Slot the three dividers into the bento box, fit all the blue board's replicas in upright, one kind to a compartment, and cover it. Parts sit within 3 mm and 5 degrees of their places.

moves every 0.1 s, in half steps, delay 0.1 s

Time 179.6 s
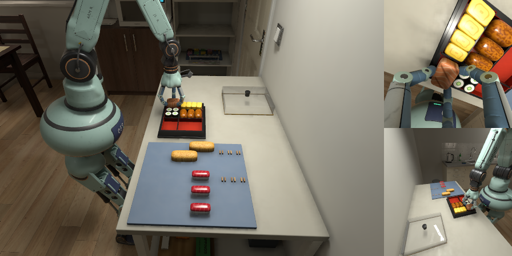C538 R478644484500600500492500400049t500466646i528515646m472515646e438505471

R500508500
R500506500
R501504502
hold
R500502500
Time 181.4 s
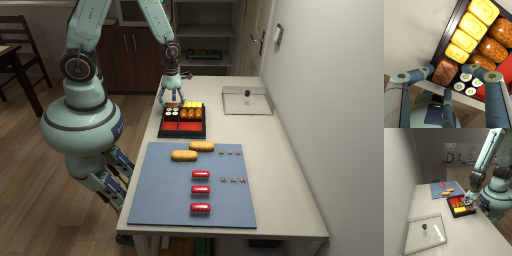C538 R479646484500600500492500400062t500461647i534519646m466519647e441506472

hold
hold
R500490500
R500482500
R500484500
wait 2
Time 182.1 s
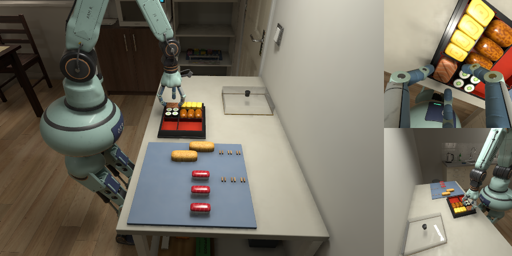C538 R479644484500600500492500400062t500461647i534519646m466520647e438505471

hold
Rt500506502i510506501m490506501
hold
Rt500507502i510507501m490506501
Rt500510500i510507500m490506500
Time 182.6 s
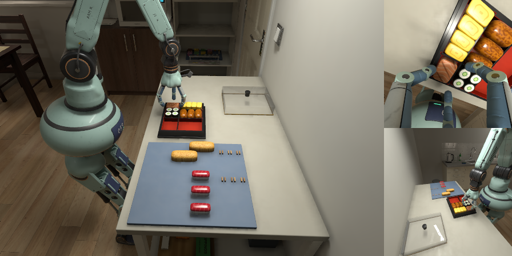C538 R479644484500600500492500400071t500466648i542524648m458524648e438505471

Rt500511499i510506499m490506499
Rt500512498i509505499m491505499
Rt500509498m493504499
Rt500506499
hold
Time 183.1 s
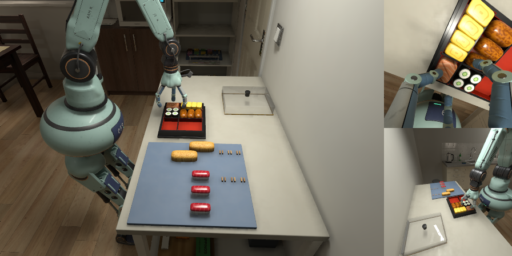C538 R479644484500600500492500400080t500481647i554531647m446531647e438505471

hold
R501492498
R504486491
R512490476
R521496461
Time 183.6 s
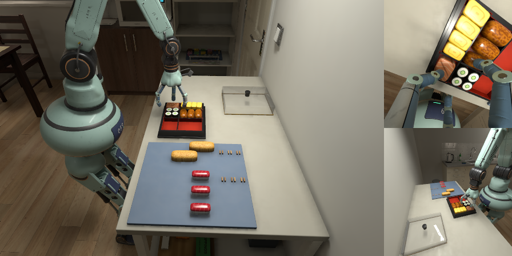C538 R479642483500600500493500400080t500483647i554531647m445532647e437504470

R528500445
R535500430498498501500
R541500414
R547500406500498500500
R548500402
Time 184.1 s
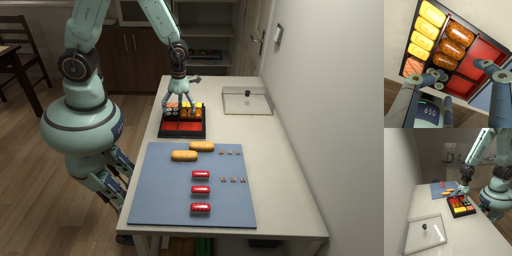C538 R488642464500600500493500400080t500483647i554531647m445532647e440506464

R550500401498498501500
R549500400498496499500
R548502402
R544502411500498500500
R537500424498498501500
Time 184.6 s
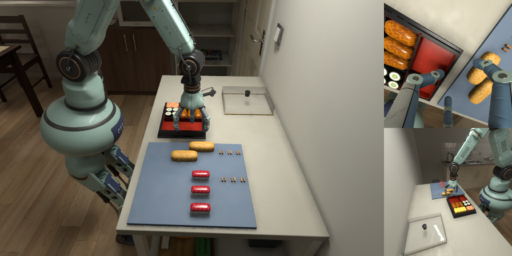C538 R501642437500600501496501400080t500483647i554531647m445532647e448511453

R533500437
R526502450
R517508464
R511512478
R506508490
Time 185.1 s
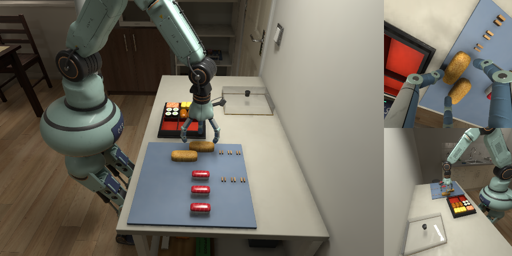C538 R508643423499600500497500400080t500483647i554531647m445532647e453516445

R501502498
hold
hold
R500500500500498500500
hold
hold
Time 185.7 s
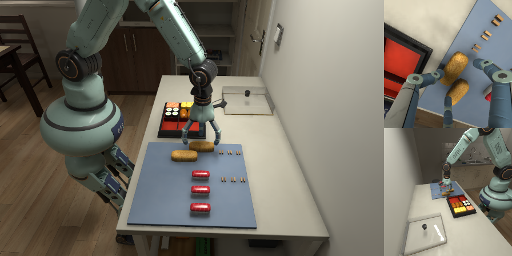C538 R509644422500600500497500400080t500483647i554531647m445532647e454517444

R502510501
R504520501
R504526501
R502526499
R500524500
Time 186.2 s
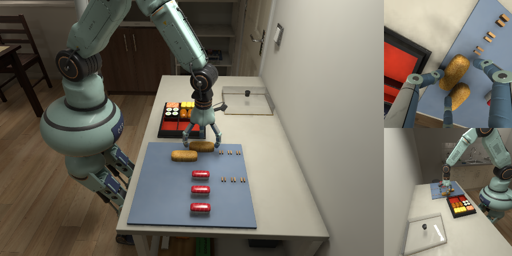C538 R510648422499600500497500400080t500483647i554531647m445532647e456519444

R500518500
R500510500
R500504500
hold
hold
Rt500503500i496497500m504497500
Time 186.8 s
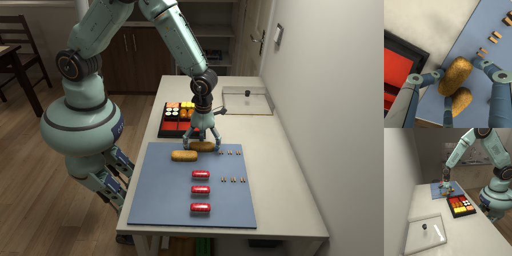C538 R510651422500600500497500400080t500483647i554531647m445532647e459522443

hold
Rt500503500i496498501m504497501
Ri496498500m504498500
Ri495498500m504498500
Rm505498500
Ri495498500m505498500
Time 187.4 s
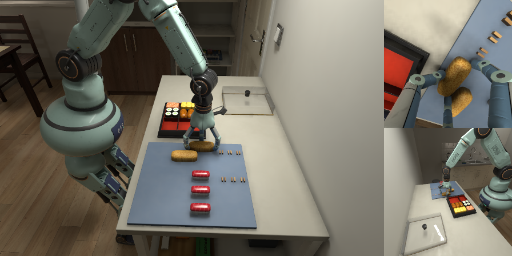C538 R510651422500600500497500400071t500486647i550528647m449529647e458522443

Rt500501499
Rt500502499m505498500
hold
Rt500503499
hold
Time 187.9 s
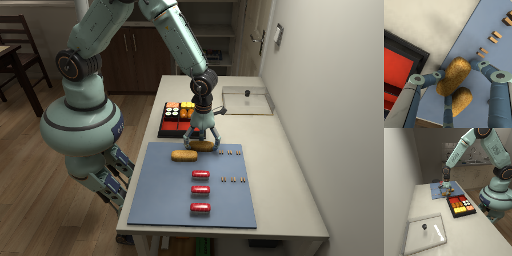C538 R510651422500600500497500400069t500486647i549529647m452529647e458522443

R500498500
R500484500
R500470500
R501462502502498499500
R499460502502492499500
R496466509500472500500
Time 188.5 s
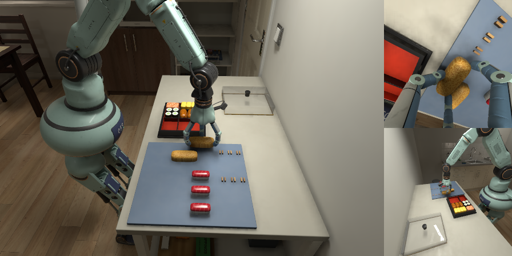C538 R510645422500600500499500400068t500486647i549529647m452529647e456519444

R494474516500454500500
R493484521500444500500
R491492521500442500500
R493498521500442500500
R493500521500444500500
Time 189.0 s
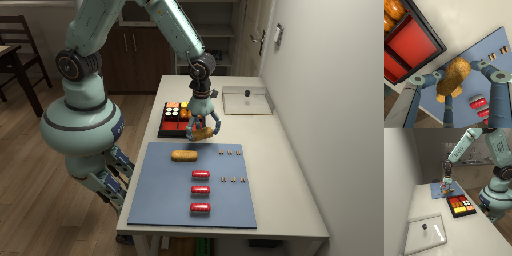C538 R508640427500600500543500410068t500486647i549529647m452529647e451514447

R493500521500444500500
R493498519500444500500
R493500519501442502500
R495500518502442501500
R494500516502444499500
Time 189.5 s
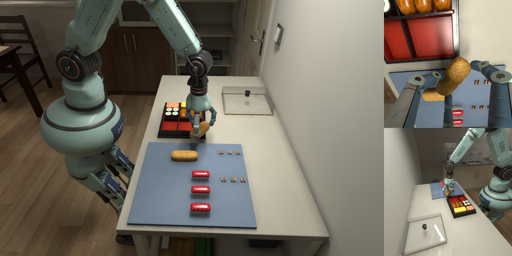C538 R506640432500600500584500445068t500486647i549529647m452529647e450513450

R493500514500444500500
R494500516500444500500
R495498518500444500500
R494498516500442500500
R494500516500444500500
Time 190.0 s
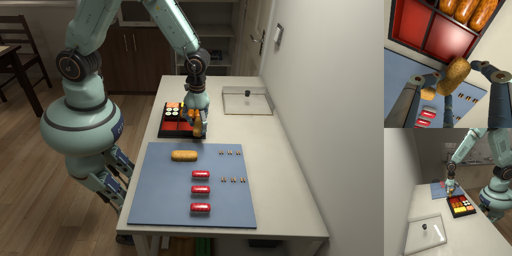C538 R505640437500600500600500495068t500486647i549529647m452529647e449512452

R494500516502444499500
R494500516502442499500
R494500516500444500500
R495500518500442500500
R493498519500442500500
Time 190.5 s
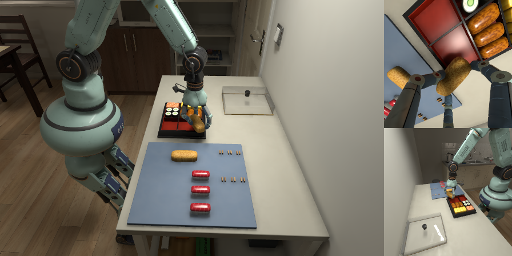C538 R503640441500600500588500547068t500486647i549529647m452529647e448511453

R492498517500444500500
R493500519500442500500
R493500519500444500500
R493500521500444500500
R493500521500442500500
